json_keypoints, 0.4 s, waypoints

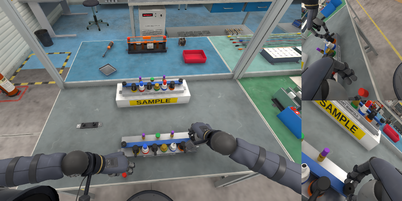R 426 -154 67, 0 0 -100, 96 27 0, 11, tips 6 33 123, 25 59 125, 6 59 125, -10 43 56, -22 42 51. L 238 141 59, 1 -3 -100, -38 93 -3, 29, tips 15 -25 125, 23 -69 125, 7 -69 125, -10 -40 66, -21 -39 59. Base. Camera 126 9 693, 62 9 -78, 14 -99 0
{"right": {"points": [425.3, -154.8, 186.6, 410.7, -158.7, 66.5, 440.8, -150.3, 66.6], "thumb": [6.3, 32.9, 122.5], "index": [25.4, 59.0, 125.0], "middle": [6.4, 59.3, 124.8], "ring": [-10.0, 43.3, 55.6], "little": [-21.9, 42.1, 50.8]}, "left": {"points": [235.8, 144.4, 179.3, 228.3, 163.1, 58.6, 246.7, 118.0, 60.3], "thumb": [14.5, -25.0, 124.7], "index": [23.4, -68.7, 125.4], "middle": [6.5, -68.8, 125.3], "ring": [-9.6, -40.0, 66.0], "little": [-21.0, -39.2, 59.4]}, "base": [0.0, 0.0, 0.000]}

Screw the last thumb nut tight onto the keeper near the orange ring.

{"right": {"points": [425.7, -152.1, 187.6, 415.7, -150.9, 67.6, 435.8, -154.4, 67.6], "thumb": [28.5, 64.1, 107.5], "index": [20.0, 41.7, 117.9], "middle": [4.9, 42.3, 115.8], "ring": [-10.1, 43.6, 55.4], "little": [-21.3, 41.4, 51.1]}, "left": {"points": [235.7, 145.1, 179.2, 228.3, 163.5, 58.4, 246.5, 118.9, 60.1], "thumb": [14.7, -25.0, 124.7], "middle": [6.5, -68.6, 125.3], "ring": [-9.7, -40.0, 65.9], "little": [-21.5, -39.3, 58.7]}, "base": [0.0, 0.0, 0.001]}
